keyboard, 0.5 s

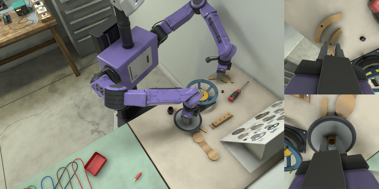R 144 945 520, -1 100 0, -48 0 -88, 28. L 380 971 826, 0 100 0, -35 0 -94, 28. Base. Camera 1000, -8 80 59, 99 10 0

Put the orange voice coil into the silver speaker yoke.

R> d18 r78 w28 x3
